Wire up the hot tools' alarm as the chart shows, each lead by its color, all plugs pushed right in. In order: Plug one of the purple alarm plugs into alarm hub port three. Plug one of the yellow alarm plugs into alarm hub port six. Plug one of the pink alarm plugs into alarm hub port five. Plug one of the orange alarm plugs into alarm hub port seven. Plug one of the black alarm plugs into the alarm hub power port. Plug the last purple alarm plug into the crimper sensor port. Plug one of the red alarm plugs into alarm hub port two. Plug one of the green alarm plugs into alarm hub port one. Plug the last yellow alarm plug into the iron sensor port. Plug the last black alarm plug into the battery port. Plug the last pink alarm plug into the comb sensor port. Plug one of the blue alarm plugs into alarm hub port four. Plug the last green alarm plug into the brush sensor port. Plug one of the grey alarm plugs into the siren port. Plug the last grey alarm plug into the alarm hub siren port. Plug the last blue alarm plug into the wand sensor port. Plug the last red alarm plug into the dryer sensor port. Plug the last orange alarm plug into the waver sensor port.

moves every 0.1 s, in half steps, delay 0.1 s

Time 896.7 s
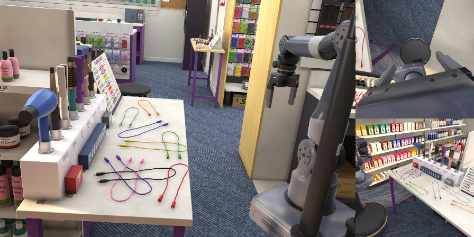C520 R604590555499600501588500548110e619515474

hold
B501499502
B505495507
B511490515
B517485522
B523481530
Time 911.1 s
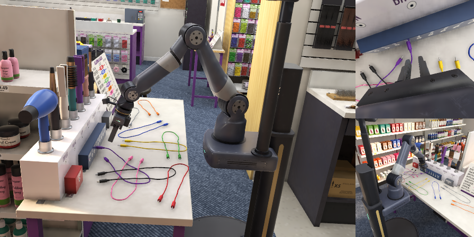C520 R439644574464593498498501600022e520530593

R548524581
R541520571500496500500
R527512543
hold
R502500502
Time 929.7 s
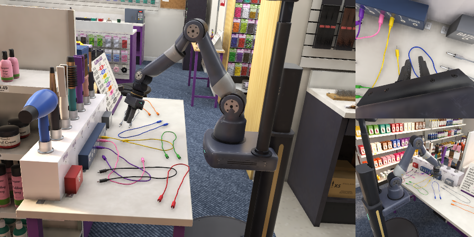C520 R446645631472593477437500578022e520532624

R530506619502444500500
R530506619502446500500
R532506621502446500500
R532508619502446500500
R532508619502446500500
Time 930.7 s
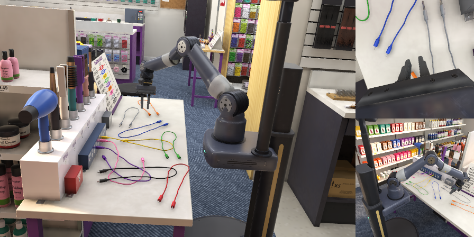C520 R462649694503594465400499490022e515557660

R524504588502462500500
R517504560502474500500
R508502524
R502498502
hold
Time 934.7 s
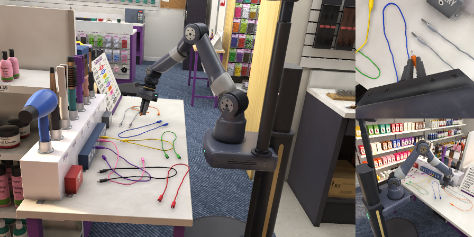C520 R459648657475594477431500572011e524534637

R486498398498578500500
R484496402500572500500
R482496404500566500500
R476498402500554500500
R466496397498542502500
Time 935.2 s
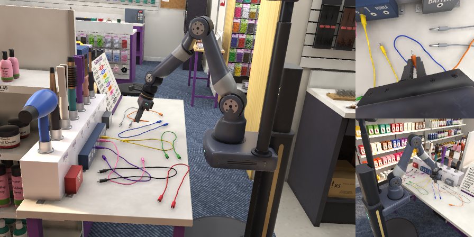C520 R454647630466594496488500599011e525527618

R454496397498526502500
R446498401498512500500
R440510421
R437522447
R439534471
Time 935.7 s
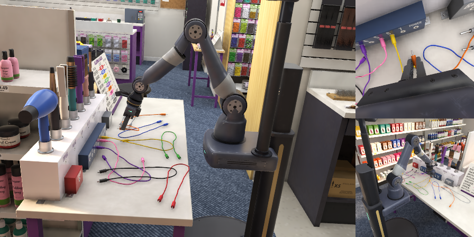C520 R438649606466594499500501600011e516532606

R444538491
R462526499
R486510502
hold
hold
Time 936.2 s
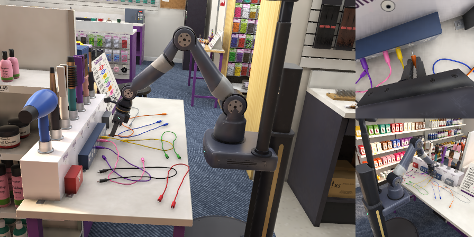C520 R430655605465594499500501600011e508538606

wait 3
R502498502
hold
R502498502
hold
hold
R494498502
R484498500500502502500
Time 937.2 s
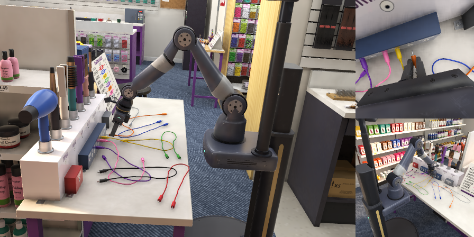C520 R430655605465594499500501600011e508538606

R480498500
R484498500
R492498502
hold
hold
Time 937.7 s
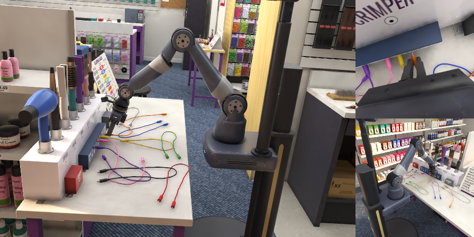C520 R426655605465594499500501600011e506540606

R492500500
R484500500
R478500500
R478500500
R480500500
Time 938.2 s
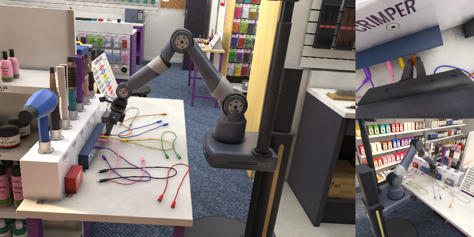C520 R424655605466594499500501600011e505541606

hold
hold
R494500500
R500500500500500504511
hold
hold
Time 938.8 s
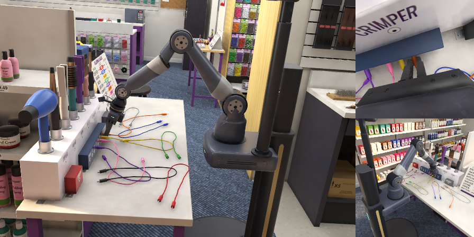C520 R423655605465594499500501600021e505541606

hold
R504498502
hold
hold
hold
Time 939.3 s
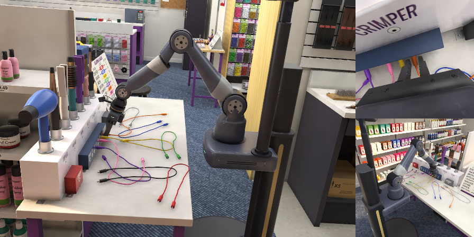C520 R423655605465593499500501600022e505541606

R524474502
R548448497
R564440477500496500500
R561454451500490500500
R540476419500484500500
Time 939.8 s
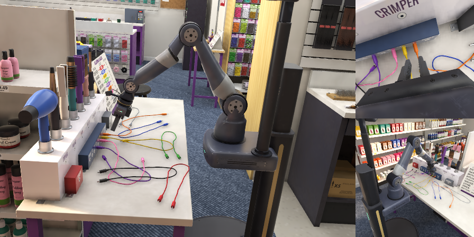C520 R435644600464593498497501600022e517531604

R518498396500480500500
R508510386500480498500
R506510386500480498500
R506508390500478500500
R506508392498478500500
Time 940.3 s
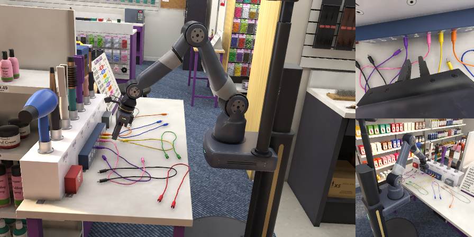C520 R438646567466594491476500597022e517533591

R506508398498480500500
R506508400500482500500
R506508408500484500500
R506506412498484500500
R504506418498484500500
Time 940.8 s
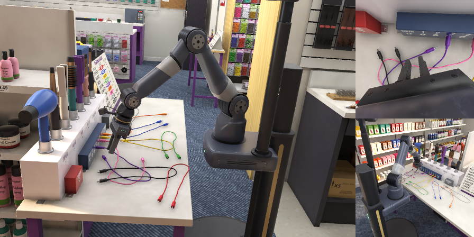C520 R439648540468594486461500592022e515537579

R505506428500484500500
R505502454
hold
hold
hold
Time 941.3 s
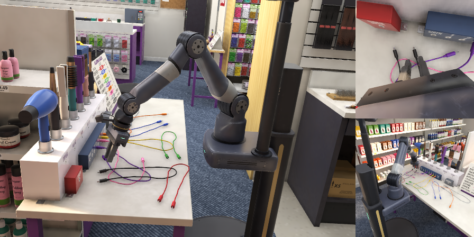C520 R440649532469594484455500590022e514540574

hold
hold
hold
R500498504
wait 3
R490524496498498500500
R478550492
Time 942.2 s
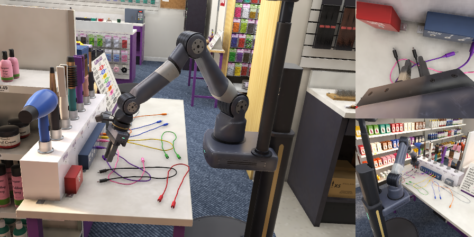C520 R439649532469594484455500589022e513542574

R482556494
R492544498
R498526500
R500512502
R502504502
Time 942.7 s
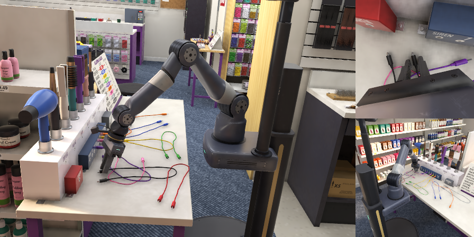C520 R436661530469594483455501589022e507549571

hold
hold
R502500502500500500478
hold
hold
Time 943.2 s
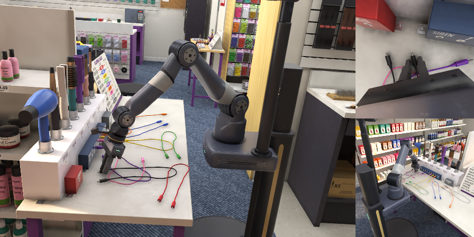C520 R436662531469594484455501589012e507548571

hold
hold
hold
R502458510
R502420524500504502500
R505426564500510502500
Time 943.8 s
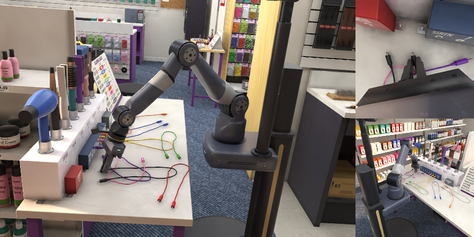C520 R436656532469593483455501589011e511543574

R508456600498516502500
R508480620498520502500
R508492624500520502500
R507496628500520502500
R509498628500520502500
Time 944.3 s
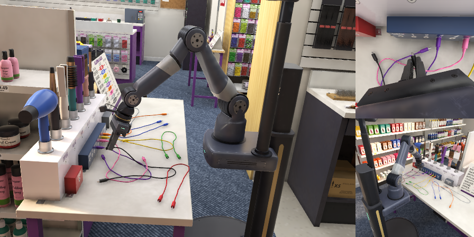C520 R438648560464593488470501595011e516534589

R508498626500520502500
R509496628500520502500
R509496630500520502500
R507498628502520504500
R502504622502520504500
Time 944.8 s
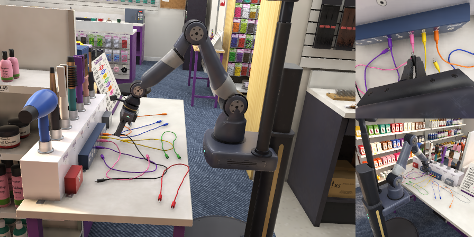C520 R439647595461592494488501599011e519530604

R496510608500518502500
R481524572500512502500
R467536535502506500500
R462534511502502500500
R466524503
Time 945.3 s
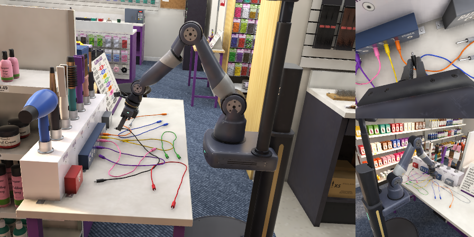C520 R433654615459591499500501600011e511536611

R474510501
R480502498
R482498498
R484498500
R486498500
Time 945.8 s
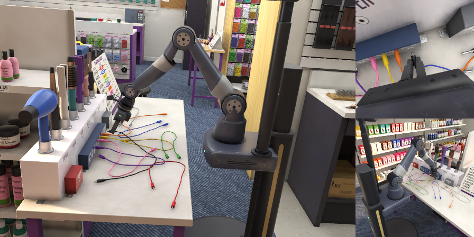C520 R427656615459591499500500600011e507539611

R488500500
R492498500
hold
hold
hold
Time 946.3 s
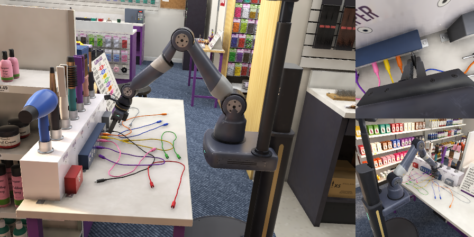C520 R425655615459591499500500600011e507540611

hold
R486498500
R476498500
R476498500
R482498502
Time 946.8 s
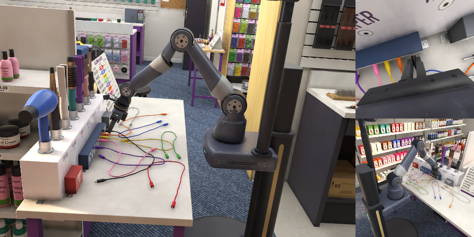C520 R423655615460592499500501600011e505541611

R496498502
R500498502500500504511
R502498502
hold
hold
